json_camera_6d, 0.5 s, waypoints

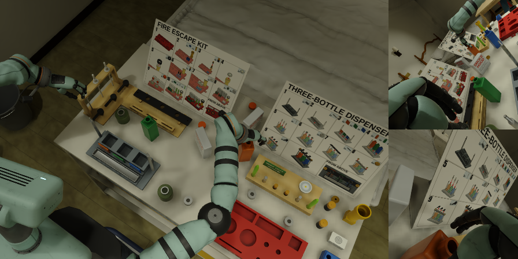R 197 50 1167, 0 46 89, 99 -10 6, 73, tips 13 -3 105, 20 82 105, 6 84 105. L -396 -114 1099, 20 42 89, -97 20 13, 14, tips 12 -26 105, 18 -53 106, 3 -53 105. Base. Camera 1192, 0 -45 -89
{"right": {"position": [0.197, 0.050, 1.167], "rotation": [-0.119, -0.884, 0.452, 0.993, -0.104, 0.058], "gripper": 0.073, "thumb": [0.013, -0.003, 0.105], "index": [0.020, 0.082, 0.105], "middle": [0.006, 0.084, 0.105]}, "left": {"position": [-0.396, -0.114, 1.099], "rotation": [0.128, 0.886, -0.447, -0.971, 0.204, 0.127], "gripper": 0.014, "thumb": [0.012, -0.026, 0.105], "index": [0.018, -0.053, 0.106], "middle": [0.003, -0.053, 0.105]}, "base": [0.000, 0.000, 0.000]}

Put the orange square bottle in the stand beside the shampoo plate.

{"right": {"position": [0.196, 0.062, 1.190], "rotation": [-0.122, -0.885, 0.449, 0.993, -0.108, 0.058], "gripper": 0.058, "thumb": [0.013, 0.003, 0.105], "index": [0.020, 0.072, 0.105], "middle": [0.006, 0.075, 0.105]}, "left": {"position": [-0.396, -0.114, 1.098], "rotation": [0.128, 0.886, -0.447, -0.971, 0.204, 0.127], "gripper": 0.014, "thumb": [0.012, -0.026, 0.105], "index": [0.018, -0.053, 0.106], "middle": [0.003, -0.053, 0.105]}, "base": [0.000, 0.000, 0.000]}
